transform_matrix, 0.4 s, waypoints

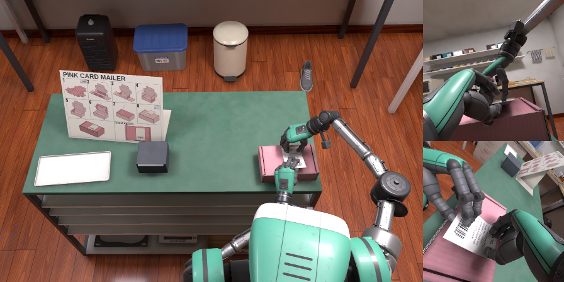R 597 -164 920, 0 -2 -100, 12 99 -2, 27, tips 14 26 124, 21 68 126, 4 67 125, -12 68 121, -27 71 109. L 516 -158 936, 75 -51 -42, -56 -16 -81, 15, tips 14 -31 124, 24 -61 126, 6 -61 126, -10 -40 65, -22 -40 57. Base. Camera -204 192 2237, 55 -2 -83, -7 -100 -2
right matrix: -0.993 0.117 -0.001 0.597 0.117 0.993 -0.020 -0.164 -0.001 -0.020 -1.000 0.920; gripper: 0.027; thumb: 0.014 0.026 0.124; index: 0.021 0.068 0.126; middle: 0.004 0.067 0.125; ring: -0.012 0.068 0.121; little: -0.027 0.071 0.109
left matrix: -0.343 -0.564 0.751 0.516 -0.848 -0.158 -0.505 -0.158 0.404 -0.810 -0.425 0.936; gripper: 0.015; thumb: 0.014 -0.031 0.124; index: 0.024 -0.061 0.126; middle: 0.006 -0.061 0.126; ring: -0.010 -0.040 0.065; little: -0.022 -0.040 0.057
base: 0.000 0.000 0.000

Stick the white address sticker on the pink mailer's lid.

right matrix: -0.993 0.117 -0.013 0.597 0.117 0.993 -0.035 -0.165 0.009 -0.037 -0.999 0.909; gripper: 0.034; thumb: 0.015 0.026 0.124; index: 0.021 0.075 0.127; middle: 0.003 0.075 0.128; little: -0.027 0.070 0.109
left matrix: -0.342 -0.566 0.750 0.509 -0.848 -0.158 -0.506 -0.157 0.405 -0.809 -0.426 0.936; gripper: 0.018; thumb: 0.017 -0.030 0.124; index: 0.024 -0.062 0.126; middle: 0.006 -0.062 0.126; ring: -0.010 -0.040 0.066; little: -0.021 -0.039 0.059
